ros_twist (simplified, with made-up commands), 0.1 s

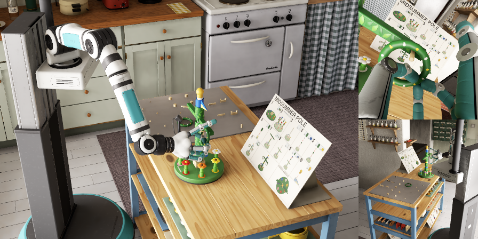R 694 -347 1016, 89 42 -21, 33 -88 -34, 9, tips 0 -12 132, 94 -31 143, 7 10 133, -7 10 133, -94 -30 142. Base. Camera 740 -1981 2073, -8 86 -50, 100 9 -1

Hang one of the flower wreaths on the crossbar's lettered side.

twist: {linear: {x: 0.001, y: -0.001, z: -0.008}, angular: {x: 0.00, y: 0.00, z: 0.00}}
gripper: {position: 0.007}
thumb: {thumb_x: 0.000, thumb_y: -0.015, thumb_z: 0.005}
index: {index_x: 0.000, index_y: 0.000, index_z: 0.000}
middle: {middle_x: 0.007, middle_y: 0.018, middle_z: 0.010}
ring: {ring_x: -0.005, ring_y: 0.020, ring_z: 0.010}
little: {little_x: 0.000, little_y: 0.000, little_z: 0.000}
cmd_vel: {linear: {x: 0.000, y: 0.000}, angular: {z: 0.00}}
